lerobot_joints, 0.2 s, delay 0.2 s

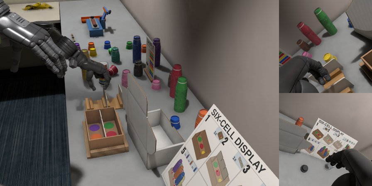R joints 120 41 -68 98 -96 106 -126, 463 -184 440, 0 0 -100, 100 0 0, 96, tips 15 -12 123, 21 106 124, 4 106 125, -13 107 122, -28 104 102. L joints 76 57 -73 116 43 -84 74, 512 264 119, 6 2 -100, -96 -28 -7, 32, tips 15 -23 124, 24 -70 125, 6 -70 125, -10 -39 64, -21 -39 58. Torso joints 259. Base. Camera 729 -765 745, -3 84 -54, 100 4 0
{"right_j1.pos": 120.3, "right_j2.pos": 41.3, "right_j3.pos": -67.8, "right_j4.pos": 98.1, "right_j5.pos": -96.1, "right_j6.pos": 105.9, "right_j7.pos": -125.6, "right_grip.pos": 100, "right_thumb_x.pos": 15.0, "right_thumb_y.pos": -12.0, "right_thumb_z.pos": 123.1, "right_index_x.pos": 21.1, "right_index_y.pos": 105.6, "right_index_z.pos": 124.2, "right_middle_x.pos": 4.0, "right_middle_y.pos": 106.3, "right_middle_z.pos": 125.3, "right_ring_x.pos": -12.5, "right_ring_y.pos": 106.7, "right_ring_z.pos": 121.6, "right_little_x.pos": -28.1, "right_little_y.pos": 104.4, "right_little_z.pos": 102.2, "left_j1.pos": 75.8, "left_j2.pos": 57.1, "left_j3.pos": -73.3, "left_j4.pos": 116.5, "left_j5.pos": 42.6, "left_j6.pos": -83.8, "left_j7.pos": 74.3, "left_grip.pos": 33, "left_thumb_x.pos": 15.1, "left_thumb_y.pos": -23.3, "left_thumb_z.pos": 124.1, "left_index_x.pos": 23.6, "left_index_y.pos": -70.1, "left_index_z.pos": 125.2, "left_middle_x.pos": 6.0, "left_middle_y.pos": -70.5, "left_middle_z.pos": 125.4, "left_ring_x.pos": -9.9, "left_ring_y.pos": -39.5, "left_ring_z.pos": 64.1, "left_little_x.pos": -21.3, "left_little_y.pos": -38.6, "left_little_z.pos": 57.8, "t1.pos": 259.2, "forward.pos": 0.0, "left.pos": 0.0, "turn_left.pos": 0.0}

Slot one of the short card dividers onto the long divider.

{"right_j1.pos": 120.2, "right_j2.pos": 41.4, "right_j3.pos": -67.9, "right_j4.pos": 98.3, "right_j5.pos": -96.1, "right_j6.pos": 105.8, "right_j7.pos": -125.5, "right_grip.pos": 100, "right_thumb_x.pos": 14.9, "right_thumb_y.pos": -12.0, "right_thumb_z.pos": 123.1, "right_index_x.pos": 21.1, "right_index_y.pos": 105.6, "right_index_z.pos": 124.3, "right_middle_x.pos": 3.9, "right_middle_y.pos": 106.3, "right_middle_z.pos": 125.3, "right_ring_x.pos": -12.6, "right_ring_y.pos": 106.7, "right_ring_z.pos": 121.6, "right_little_x.pos": -28.2, "right_little_y.pos": 104.3, "right_little_z.pos": 102.2, "left_j1.pos": 75.5, "left_j2.pos": 59.4, "left_j3.pos": -72.2, "left_j4.pos": 112.2, "left_j5.pos": 44.1, "left_j6.pos": -79.7, "left_j7.pos": 69.6, "left_grip.pos": 34, "left_thumb_x.pos": 15.4, "left_thumb_y.pos": -23.1, "left_thumb_z.pos": 124.1, "left_index_x.pos": 23.6, "left_index_y.pos": -70.2, "left_index_z.pos": 125.2, "left_middle_x.pos": 5.9, "left_middle_y.pos": -70.6, "left_middle_z.pos": 125.4, "left_ring_x.pos": -9.9, "left_ring_y.pos": -40.5, "left_ring_z.pos": 66.3, "left_little_x.pos": -21.4, "left_little_y.pos": -38.4, "left_little_z.pos": 59.1, "t1.pos": 259.7, "forward.pos": -0.1, "left.pos": 0.2, "turn_left.pos": 0.0}
